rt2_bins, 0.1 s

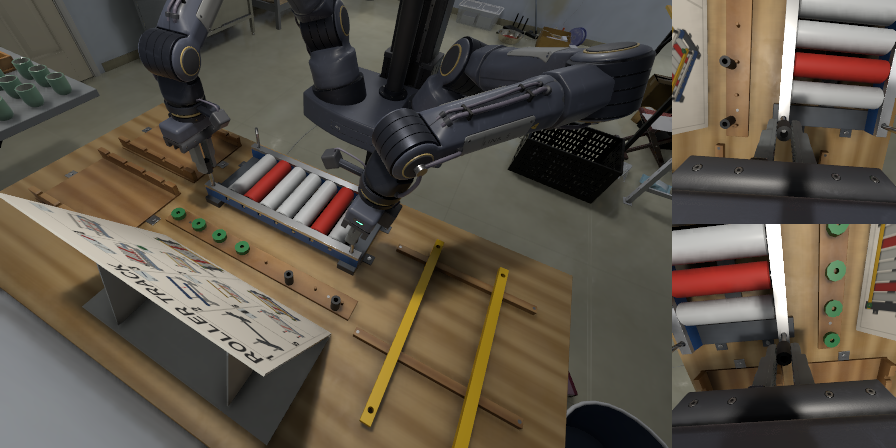R 549 -199 915, 0 0 -100, 100 3 0, 16. L 540 161 914, 0 -19 -98, -100 -2 0, 17. Camera 878 279 1372, -57 -27 -77, -50 86 7

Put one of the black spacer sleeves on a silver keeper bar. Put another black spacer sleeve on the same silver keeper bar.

0 128 128 128 128 128 128 255 128 128 127 128 128 128 254
